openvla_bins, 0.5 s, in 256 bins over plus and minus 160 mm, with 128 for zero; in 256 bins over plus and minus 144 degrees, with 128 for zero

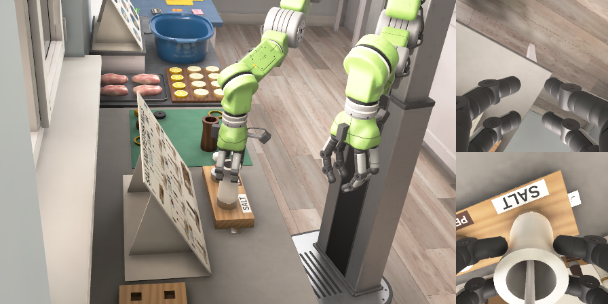R 4 57 1394, -7 85 51, -17 50 -85, 35, tips 18 -26 130, 18 25 130, -18 25 130, -18 -26 131. L 236 54 1112, -7 85 52, 60 45 -66, 21, tips 18 18 147, 18 -18 147, -18 -18 146, -18 18 147. Base. Camera 887, 8 -85 -51

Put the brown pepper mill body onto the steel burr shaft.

131 90 107 128 128 129 97 128 124 128 128 135 128 128 133 128 128 122 128 128 128 128 128 128 128 43 128 128 128 128 128 128 128 128 128 128 128 128 128 128 128
